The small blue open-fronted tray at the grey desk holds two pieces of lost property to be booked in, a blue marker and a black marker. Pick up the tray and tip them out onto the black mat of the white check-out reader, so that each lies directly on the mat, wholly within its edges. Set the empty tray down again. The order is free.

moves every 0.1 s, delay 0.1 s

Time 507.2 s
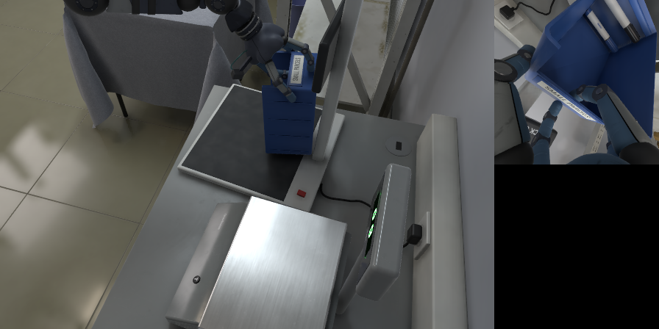C552 R526656437567574490513502599145t500423646i495500636m499584646r455499646e420600432

R492503500500500492500
R492500501500500492500
R492498501499500492500
R492497500499500492500
R492497501499500492500
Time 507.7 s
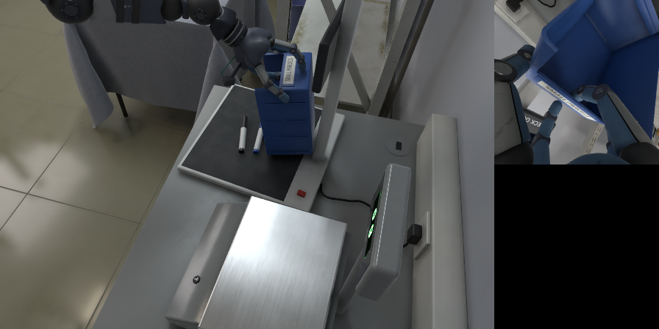C552 R521656437577563489513502599145t500423646i495500636m499584646r455499646e410604430

R492497502499500492500
R492498501499500492500
R491499500499500492500
R488499502499500492500
R487499502499501492500
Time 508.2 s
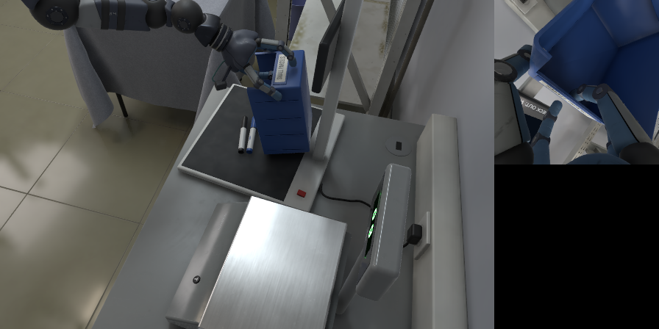C552 R516655438585551488513502599145t500423646i496500637m499584646r455499646e402606429

R487499501499500493500
R490499501500500495500
R495499500500500497500
hold
hold
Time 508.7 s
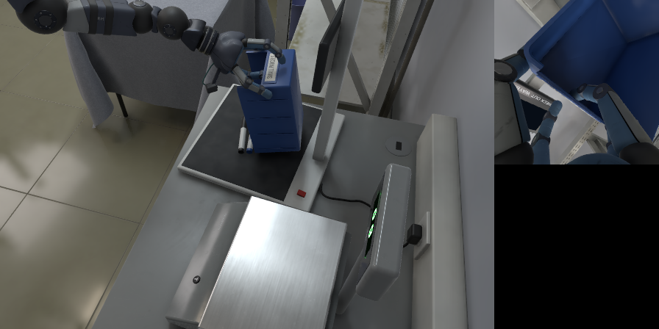C552 R512655438588545487513502599145t500423646i497500638m498584646r455499646e398607428

hold
R497485492505503501500
R492470483511507503500
R485466471518512505500
R480468463524515506500
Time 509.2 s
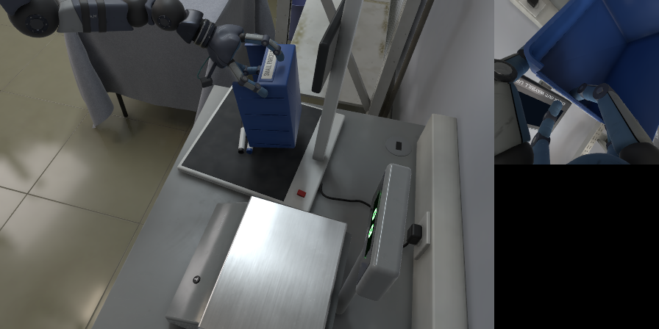C552 R509645431585551486524487596145t500423646i497500637m498583646r455499646e392607425

R476479459526518506500
R476491460526520504500
R476501462525522502500
R475507463525523500500
R476512465524523499500
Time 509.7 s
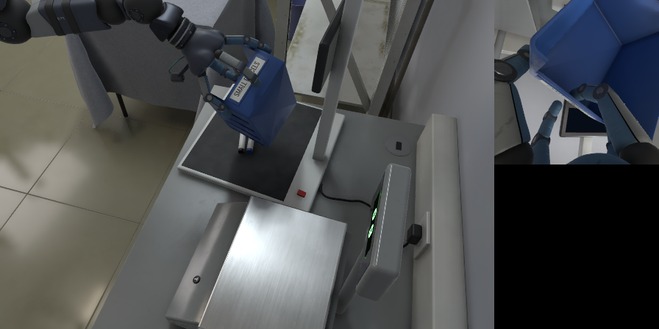C552 R495642409575564484557449564145t500423646i496500637m498583646r455499646e382608421

R478515467523523498500
R482515469523524497500
R485514470523525496500
R489513470523525495500r500501500
R492513470523524494500
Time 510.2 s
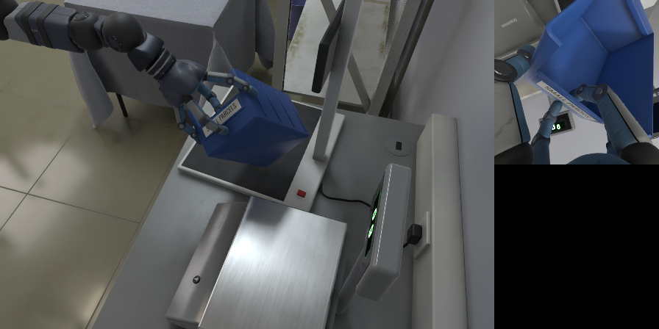C552 R485650392570568480571429506145t500422646i495500636m498583646r454499646e377607424

R494512470522524493500
R495511471522524493500r502502501
R497509472523523492500r503502501
R498508472523523491500r504502501
R499507472523523490500
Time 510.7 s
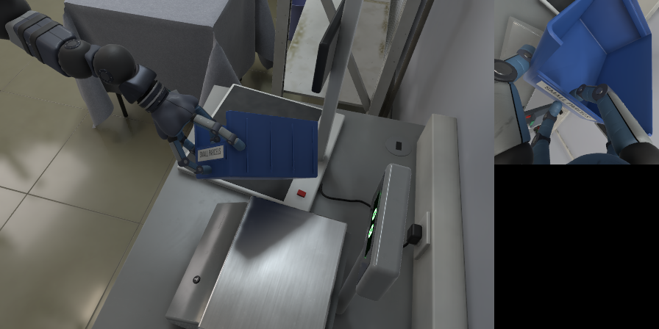C552 R482657376570568478550432447145t500422646i495500636m498583646r454500647e382608424

R500506472524522490500
R501505471524522490500
R502507470524522491500
R503510469524522491500
R504512466523522491500r502500499
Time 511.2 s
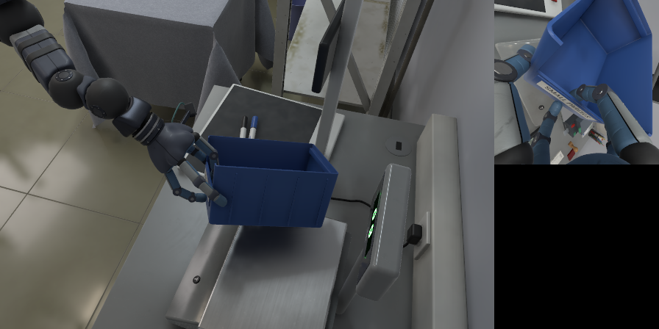C552 R483661359572566478509461409145t500423646i495500636m498583646r454500647e390607415

R506516464523522491500r504500498
R509519462522522491500r504499498
R511518465518519492500r507499498
R511517472514515494500r510499499
R508517483508509498500m502487504r510499501
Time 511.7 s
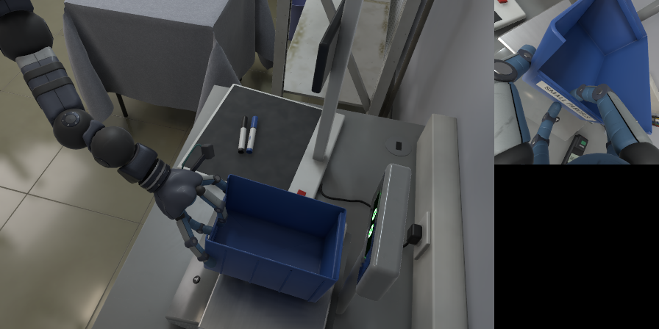C552 R488671341573564476470498405145t500423646i495500636m498583646r452500645e401603398

R505517494
R503517500500500501500
R503515500500500502500r501500500
R503511500r497501500
R501507500r494502500
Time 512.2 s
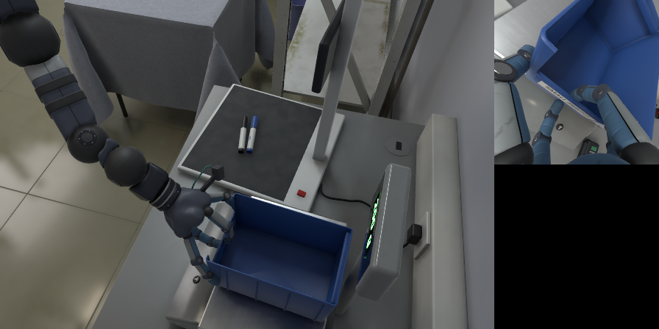C552 R490679339571566475467500405145t500423646i495500636m498584646r457500647e408599391

R500504500501499501500r497501500
Rr499500500
hold
hold
Rt500497501i512500507m500514494r487500500
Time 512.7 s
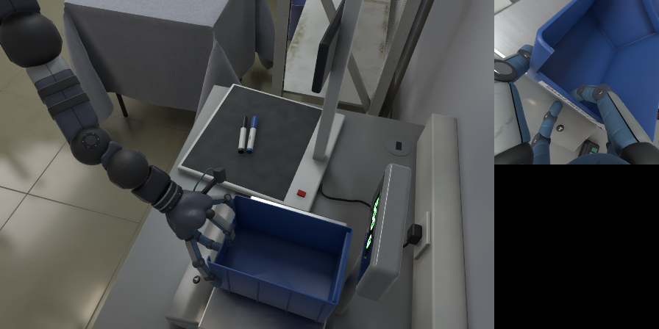C552 R490680338571566475468499405145t500423646i495500636m499584646r454500647e409598390

Rt500490498i507500502
Rt500488497i511500506m500514493
Rt500487495i512500506m500514492
Rt500493498i513500507m501514492
Ri512500505m501511493
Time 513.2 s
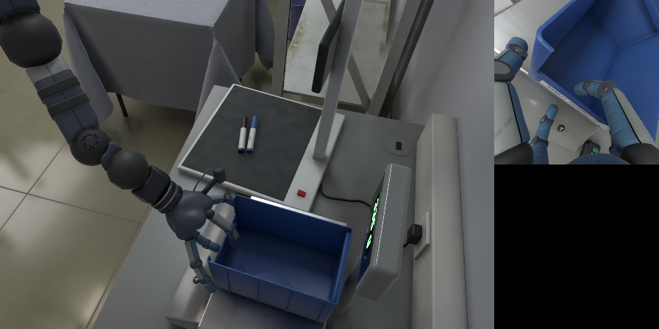C552 R490681339571567476468500405150t500408642i510501644m499603637r442500647e409598390

Rt500498501i510500503m501507495
Rt500497500i510499502
Rt500496499i510499502
Rt500494497i510500502
Rt500494497i511500502
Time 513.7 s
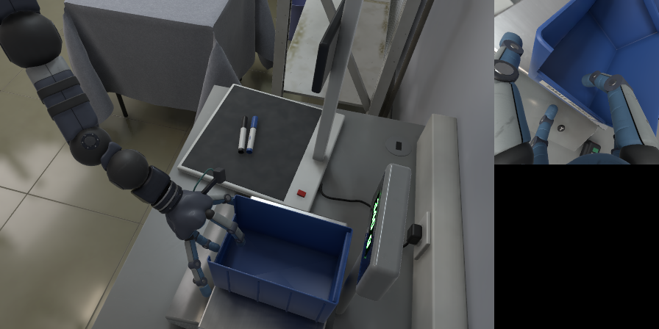C552 R490681339571567476468500405150t500403641i524500648m500610632r442500647e409598390

Ri511500502
R499499500t500498499i510500501
R495493502i510500500
R488485504t500501500i510500500
R480476507i510500500
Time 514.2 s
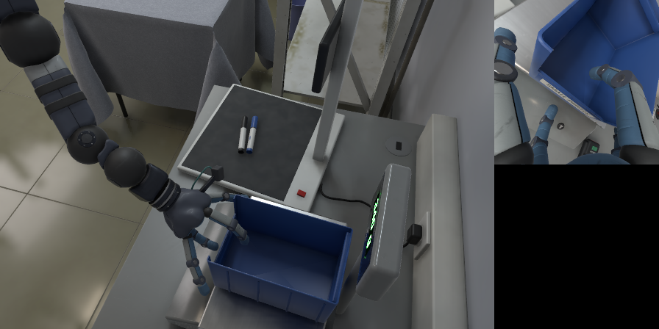C552 R487677339571567476468500405150t500399639i539500649m500610632r442500647e404601394

R475468508t500502501i511500500
R473466509i511500500
R474466508i511500499
R478471507i510500499
R483478506500500500500i510500498
